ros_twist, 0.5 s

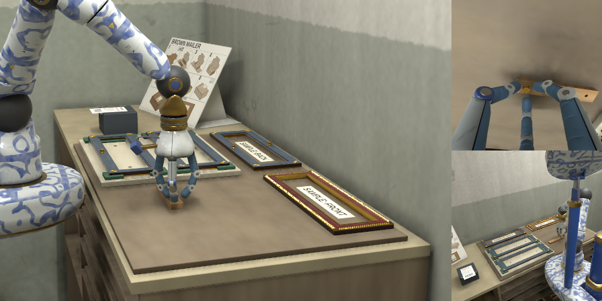R 407 -207 44, 0 0 -100, 35 94 0, 26, tips 0 -20 147, 18 11 147, -18 11 147. Base. Camera 43 -1785 554, 28 93 -25, 96 -29 0

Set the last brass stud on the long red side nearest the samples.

twist: {linear: {x: 0.000, y: 0.000, z: -0.005}, angular: {x: 0.00, y: 0.00, z: 0.00}}
gripper: {position: 0.008}
thumb: {thumb_x: 0.000, thumb_y: 0.017, thumb_z: 0.000}
index: {index_x: -0.013, index_y: -0.009, index_z: 0.000}
middle: {middle_x: 0.014, middle_y: -0.007, middle_z: 0.000}
cmd_vel: {linear: {x: 0.000, y: 0.000}, angular: {z: 0.000}}
